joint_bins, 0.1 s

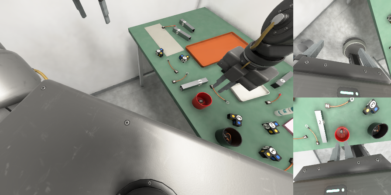R joints 134 24 -107 133 -63 30 58, 373 -152 152, 0 0 -100, -61 -79 0, 14. L joints -30 140 38 101 -77 40 135, 479 405 224, 0 0 -100, 0 -100 0, 110. Torso joints 576. Base. Camera 107 23 450, 40 16 -90, 37 -93 0

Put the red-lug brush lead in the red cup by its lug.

done
